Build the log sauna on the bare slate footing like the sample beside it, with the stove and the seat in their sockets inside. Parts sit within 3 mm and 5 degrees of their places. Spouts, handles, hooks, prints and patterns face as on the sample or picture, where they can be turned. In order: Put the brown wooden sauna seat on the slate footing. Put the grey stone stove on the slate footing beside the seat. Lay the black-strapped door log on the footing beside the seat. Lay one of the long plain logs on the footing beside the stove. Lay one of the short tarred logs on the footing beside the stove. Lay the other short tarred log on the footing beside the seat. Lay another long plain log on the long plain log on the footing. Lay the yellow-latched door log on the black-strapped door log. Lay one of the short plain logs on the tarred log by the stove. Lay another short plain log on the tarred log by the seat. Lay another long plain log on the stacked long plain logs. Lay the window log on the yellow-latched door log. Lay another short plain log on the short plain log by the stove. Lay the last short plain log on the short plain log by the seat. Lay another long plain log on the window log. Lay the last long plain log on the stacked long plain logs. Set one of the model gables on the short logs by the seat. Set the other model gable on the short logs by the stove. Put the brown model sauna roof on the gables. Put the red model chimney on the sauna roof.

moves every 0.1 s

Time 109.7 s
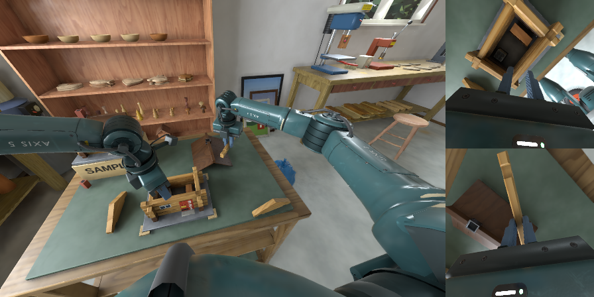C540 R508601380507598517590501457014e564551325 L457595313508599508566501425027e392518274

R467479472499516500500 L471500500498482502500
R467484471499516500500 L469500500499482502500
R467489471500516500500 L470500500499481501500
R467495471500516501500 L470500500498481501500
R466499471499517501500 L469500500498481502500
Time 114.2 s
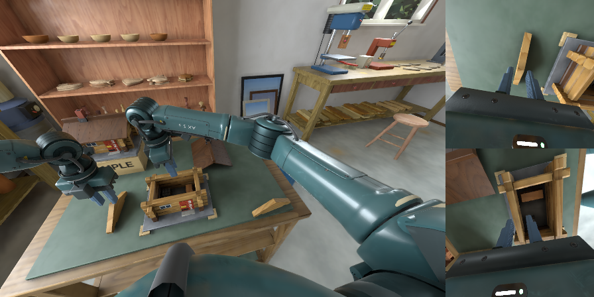C540 R464593335510599504526501403027e531551322 L412606313499600499598501517027e376525254

R543499490498499504500e553499513
R548500489498499504500
R549500489498499504500
R549500490498498504500
R550501489498498504500
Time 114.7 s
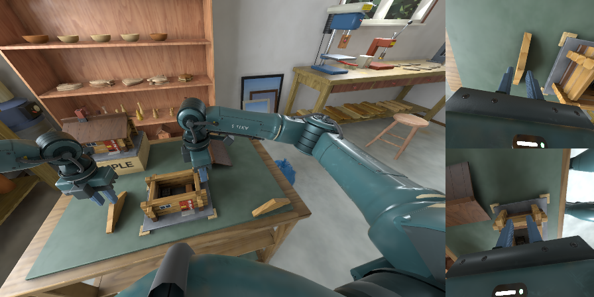C540 R489593330502600502528501404027e562553325 L412606313499600499598501517027e376525254

R549501489498499504500
R549500489498499504500
R549501489498499504500
R549503490498499504500
R550506490498498504500
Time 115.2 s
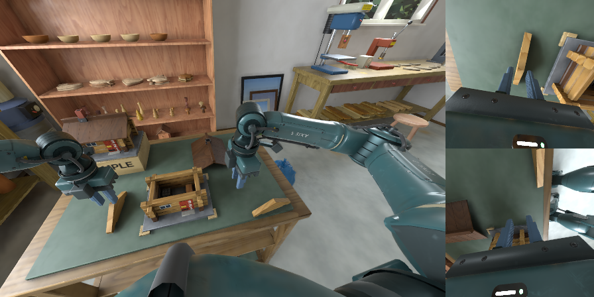C540 R517594323493600499530501405027e594555315 L412606313499600499598501517027e376525254

R548509489498498504500
R547512489498499504500
R542515490498499504500
R535517492498499503500
R524515495499499502500
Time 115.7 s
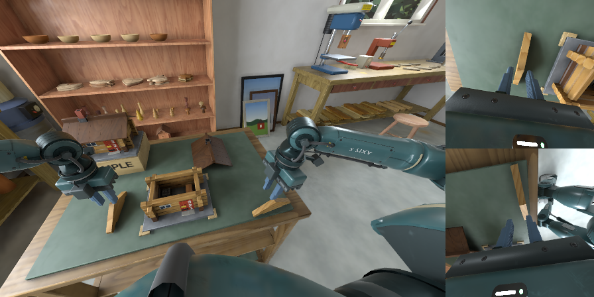C540 R540601318485599496533501405027e618552293 L412606313499600499598501517027e376525254

R515512497
R507508499500500501500
R501505500
R500503500
hold
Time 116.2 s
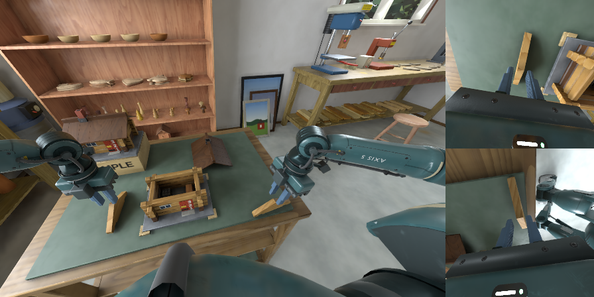C540 R544605317483599496533501406027e622550288 L412606313499600499598501518027e376525254

hold
hold
R499504500499499499500
R499510500
R500515500
R500518500
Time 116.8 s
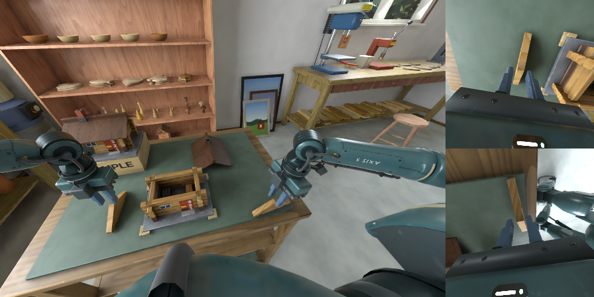C540 R544609317484599494534500406027e621552289 L412606313499600499598501517027e376525254

R500518500
R500515500
R500510500
R500505500
hold
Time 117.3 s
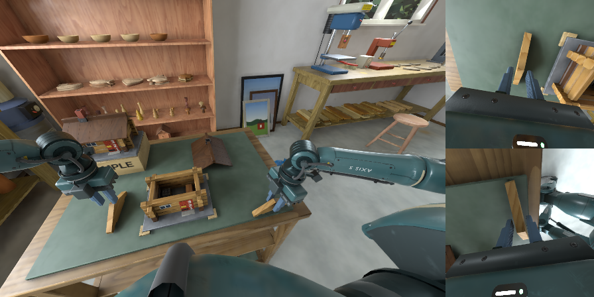C540 R544616317484599495534500406027e621554289 L412606313499600499598501517027e376525254

hold
R500500500500500500482
hold
hold
hold
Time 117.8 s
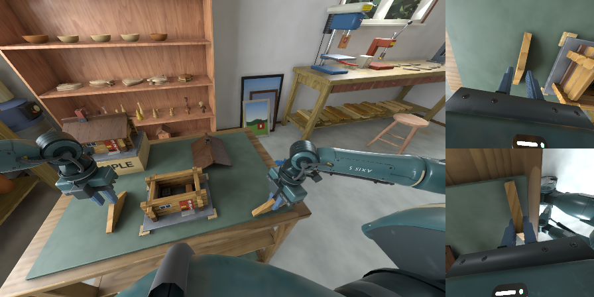C540 R544616317484599495534500406015e621554289 L412606313499600499598501517027e376525254

hold
hold
R500497499500497500500
R499494500500494500500
R497488501500490500500
R493483501500486500500
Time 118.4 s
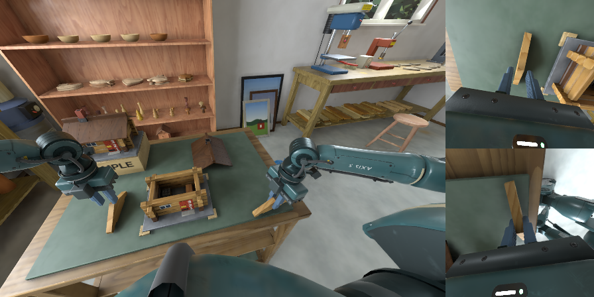C540 R544614317485599493540500408014e620554290 L412606313499600499598501517027e376525254

R486478503500483500500
R480475504500482500500
R474474505500482500500
R469475506500482500500
R467476507500482500500
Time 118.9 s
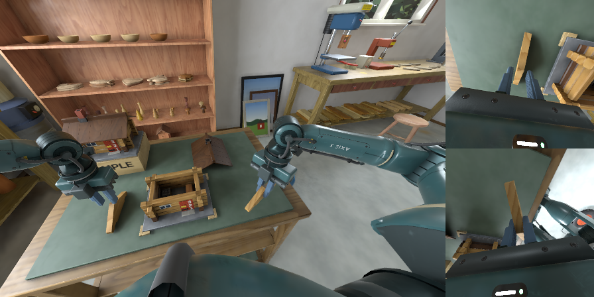C540 R532600319488599489570500429014e609556303 L412606313499600499598501517027e376525254

R467476507500482500500
R467480506500482500500
R468485506500482500500
R468492507500483501500
R468497507500483501500
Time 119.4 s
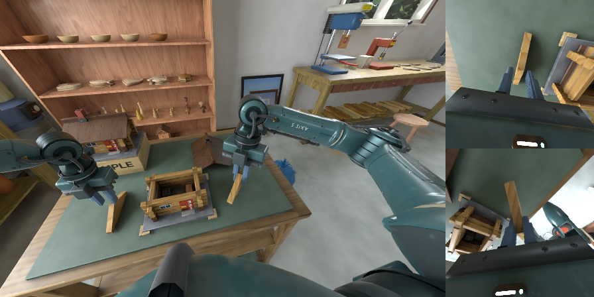C540 R513590323493599485590500457014e589555318 L412606313499600499598501517027e376525254

R468499506501482500500e466494515
R468500506501482500500e466486514
R467500507500482501500e467489511
R467500507500482501500e463493509
R468500507501482500500
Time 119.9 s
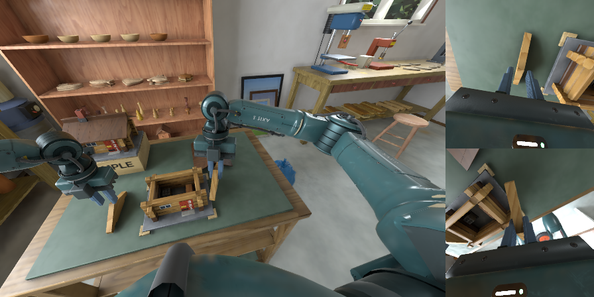C540 R495590327499599483600500491014e569551325 L412606313499600499598501517027e376525254

R469500507501482500500e465490505
R473501506500483501500e471487503
R478501505500485501500e477492501
R485503503500489501500e484498500
R491504502501493500500
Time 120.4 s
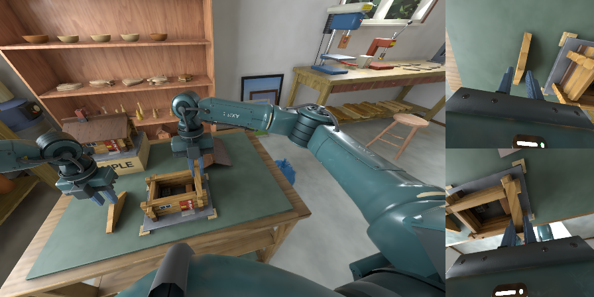C540 R482591330503599484598500521014e553547326 L412606313499600499598501517027e376525254

R495504501
R499502500500499500500
R500501500
hold
hold
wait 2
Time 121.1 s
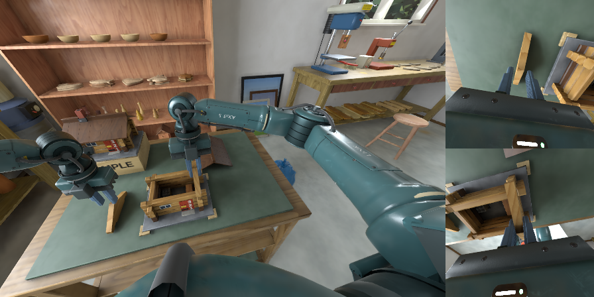C540 R481592330504599485597500524014e552547326 L412606313499600499598501517027e376525254

R500502500 L500505501
R500504500 L501511501500500499500
R500506500 L501517501e499513503
R500506500 L500519500e499515503
R500507500 L500518500
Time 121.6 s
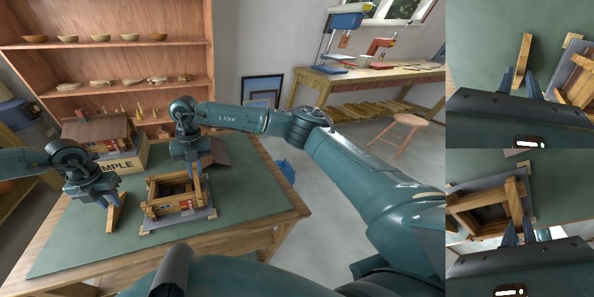C540 R480594330504599485597500524014e552548326 L413613313500600499598501518027e376529256

R500506500 L500515500
R500504500 L500510500
R500503500 L500505500
hold
hold
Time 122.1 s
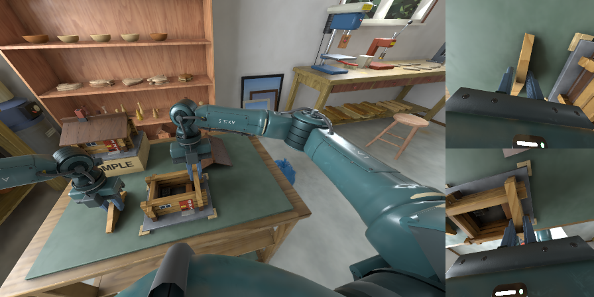C540 R480596330504599484597500524014e552549326 L413617313500600499598500518027e376531257

hold
R500500500500500500510 L500500500500500500483
R500500500500500500509 L500501500
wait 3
L500501500500500500495
hold
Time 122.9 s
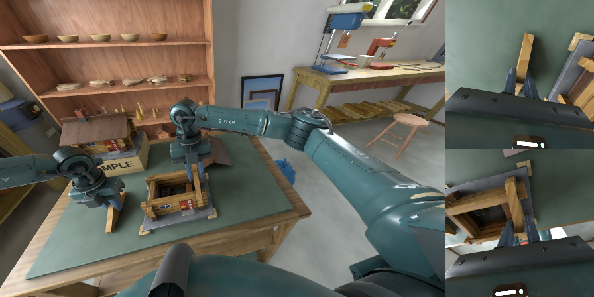C540 R480596330504599484597500524023e552549326 L413617313500600499598500518015e376531257

hold
R500496500 L502498501
R500491501 L506494501500499500500
R500483501502500501500 L510489502
R500477503503500501500 L512486503500499500500
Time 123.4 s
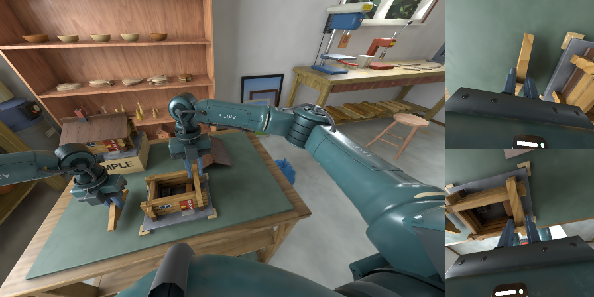C540 R480590331503599486597500524023e552547326 L416614314500600499598500519015e377530258

R501477510504500501500 L515483504500499500500
R502482518506500502500 L518479504
R504489528507500502500 L522476505500499500500
R505495537506501501500 L525474506500498500500
R505499543506500501500 L526474506
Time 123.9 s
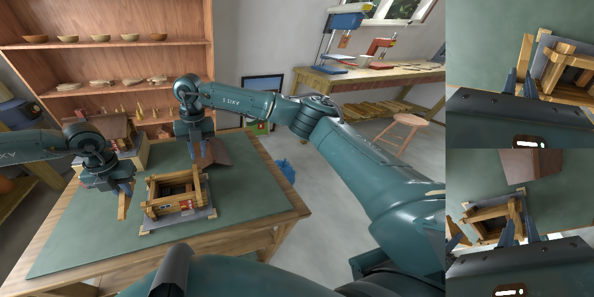C540 R482583345500600497597500523023e553541327 L427602316499600500598501521015e381525262

R505501546507500502500 L525476506500499500500e513484513
R506503548507500502500 L525477506500498500500
R506506549507500502500 L524480505
R506512549507500502500 L521485505500499500500
R506518547507500502500 L518490505
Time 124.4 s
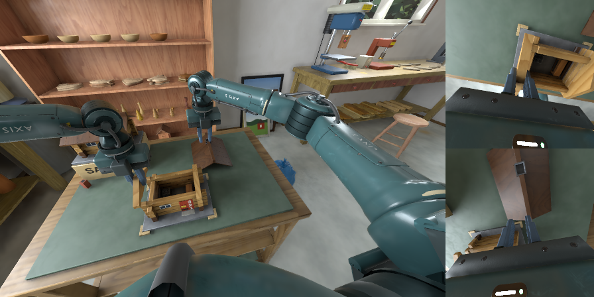C540 R486587372497600509597501523023e551541326 L440591320499600500597501523015e388518269

R505524541507500501500 L513497503500499499500
R504527535506500501500 L509503502
R502525524505500501500 L506506501500499500500
R501521514503500501500 L504505501
R500515506 L502504500
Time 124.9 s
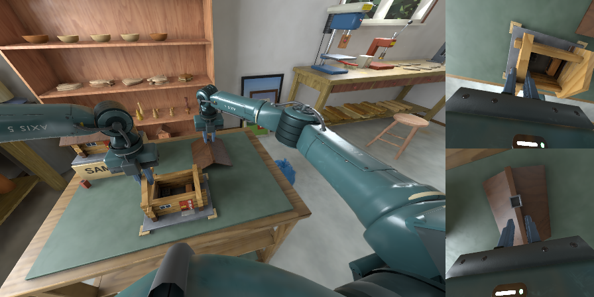C540 R488599386495598517597501523023e546546326 L444592320499600500597501525015e391518273

R499509501 L500504500
R500505499501500500500
hold
hold
L500500500
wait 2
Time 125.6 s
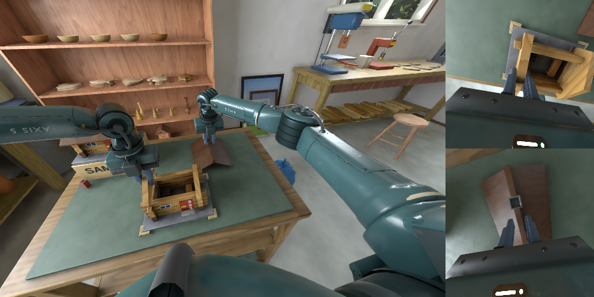C540 R488601386495598518597501523023e546547326 L444593320499600500597501525015e391519273

R499502500 L500502500501500500500
R499505499 L501503500
R499508499 L500505500
R500509500 L500507500500501500500
R500509500499500500500 L500507500
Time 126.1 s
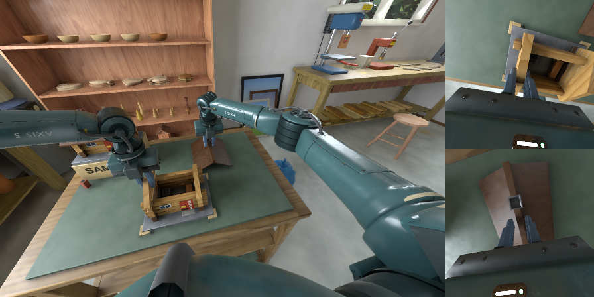C540 R487605386495598517597501523023e546549325 L444596320499600501597500524015e391520273

R500508500 L500506500
R500505500 L500505500
R500503500 L500503500
hold
hold
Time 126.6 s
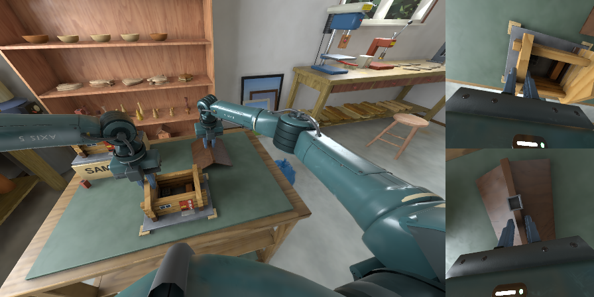C540 R487607386495598517597501523023e545550325 L444598320499600501597500524015e391521274

R500499500500500500484 L500500500500500500510
L500500500500500500509
R500500500
hold
hold
hold
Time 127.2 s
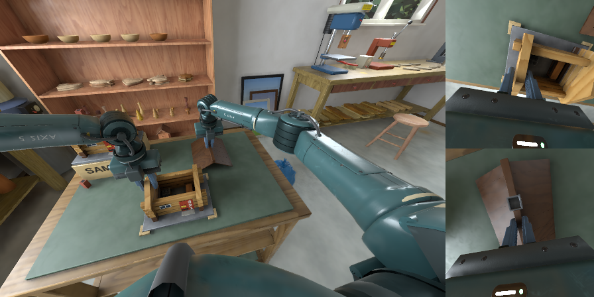C540 R487607386495598517597501523012e545550325 L444598321500600501597500524024e391521274

R500497500500498500500 L500497500501500501500
R500492500500495500500 L500493501502501501500
R499483500501490500500 L500486501503503501500
R499476500501486500500 L499480501504504501506
R499470500500483500500 L497479502505504501500
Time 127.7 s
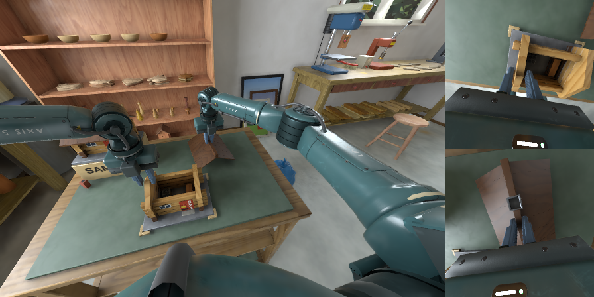C540 R487598386492598516592500540012e547547326 L444591321498600506598501520029e390518272

R499466500499482500500 L493481503505504501500
R498466497500482500500 L485486504505505501500e491493486
R496466493500482500500 L478491505505505500500
R494466486500483500500 L471496506505504500500
R491466479500483500500 L465498508506504501500
